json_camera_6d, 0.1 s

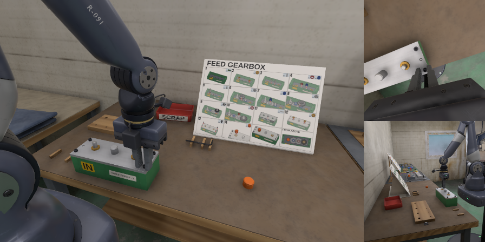R -95 106 457, -3 88 48, 94 19 -30, 17. Base. Camera 394, 2 -88 -48
{"arm": {"position": [-0.095, 0.106, 0.457], "rotation": [0.353, -0.444, 0.823, 0.935, 0.192, -0.298], "gripper": 0.017}, "base": [0.000, 0.000, 0.000]}

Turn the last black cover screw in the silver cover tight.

{"arm": {"position": [-0.095, 0.106, 0.457], "rotation": [-0.078, -0.481, 0.873, 0.997, -0.021, 0.077], "gripper": 0.017}, "base": [0.000, 0.000, 0.000]}
